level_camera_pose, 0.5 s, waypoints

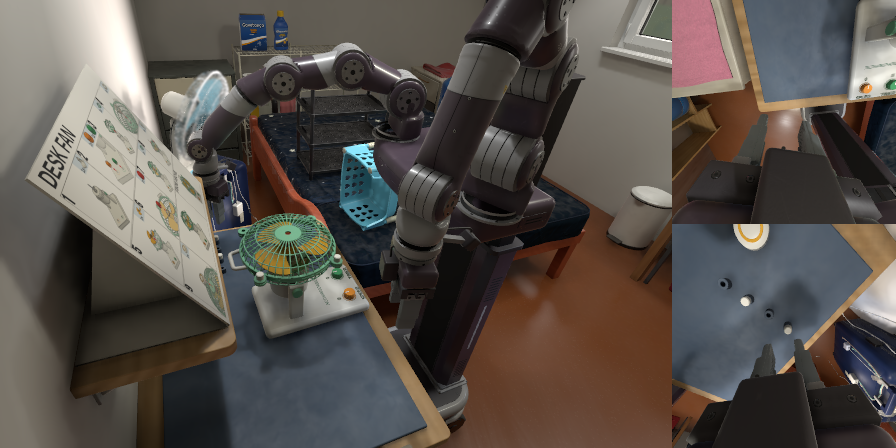R -318 644 902, 2 100 0, -93 2 37, 30. L 137 470 423, 1 100 0, -7 0 100, 45. Base. Camera 754, 3 58 81, 100 -6 0
R420661475502600500407502537030 L534617356501600500493500600045 B500500500

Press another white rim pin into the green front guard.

R419670476501600500407501537030 L534618356501600501493500600045
